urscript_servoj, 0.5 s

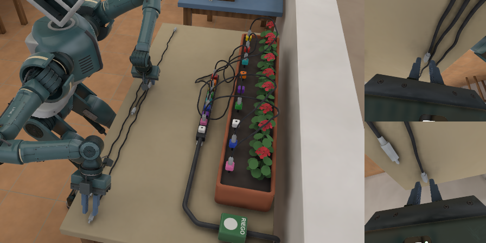R joints 125 97 -123 110 -121 100 -78, 333 -583 37, 0 -47 -88, 100 -1 0, 22. L joints 120 5 -120 111 -66 85 1, 336 80 33, -2 47 -88, -100 -2 1, 22. Torso joints 251. Base. Camera 735 -1097 1000, -15 70 -70, 98 21 0
servoj([2.1751, 1.6966, -2.1381, 1.9230, -2.1079, 1.7373, -1.3656]) # right
rq_move(203) # right
servoj([2.0923, 0.0901, -2.0886, 1.9287, -1.1489, 1.4877, 0.0246]) # left
rq_move(203) # left
set_torso([0.251])
set_base([0.000, 0.000, 0.0000])

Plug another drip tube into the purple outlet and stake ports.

servoj([2.1434, 1.6931, -2.1611, 1.9184, -2.1181, 1.6889, -1.3412]) # right
servoj([2.0602, 0.0825, -2.1130, 1.8898, -1.1805, 1.4760, 0.0033]) # left
set_base([0.000, 0.000, 0.0001])
